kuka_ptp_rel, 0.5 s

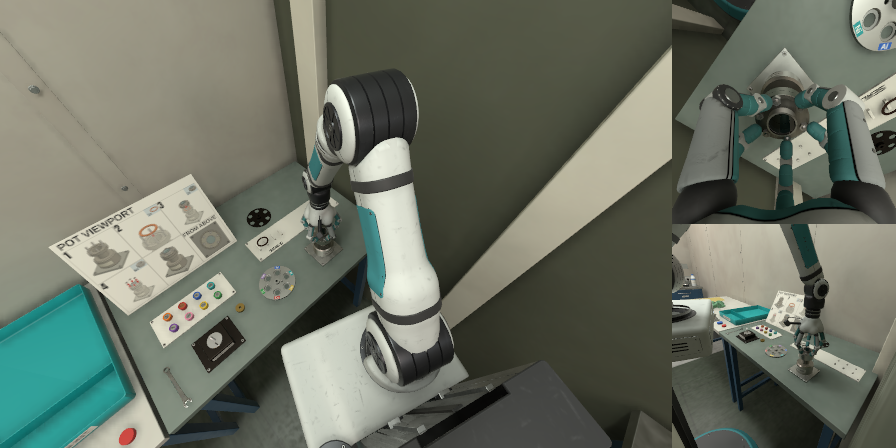R joints 2 30 118 -1 32 -15, 520 -12 125, 0 -1 -100, 97 24 0, 58, tips 0 -36 145, 34 -14 145, 26 27 145, -20 33 145, -36 -13 145. Torso joints 807. Camera 10 158 885, 55 -24 -80, -40 -92 0

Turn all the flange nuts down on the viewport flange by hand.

PTP_REL {A1 -0.04, A2 0.01, A3 0.02, A4 0.07, A5 -0.09, A6 56.04}
GRIP(42.1)
SET_thumb({thumb_x 0.0, thumb_y 0.6, thumb_z 0.6})
SET_index({index_x 1.6, index_y -1.0, index_z 0.8})
SET_middle({middle_x -2.2, middle_y -0.7, middle_z -1.0})
SET_ring({ring_x 0.3, ring_y 1.0, ring_z 0.1})
SET_little({little_x -1.8, little_y 0.2, little_z 1.2})
